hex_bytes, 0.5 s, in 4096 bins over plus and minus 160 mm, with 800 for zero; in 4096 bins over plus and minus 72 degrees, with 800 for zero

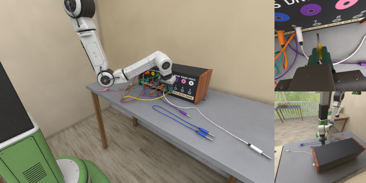R 200 370 742, 29 91 30, 72 0 -70, 13. Base. Camera 1289, -2 45 90, 100 3 0

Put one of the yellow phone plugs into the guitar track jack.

8DE823859800800800FFF800800800
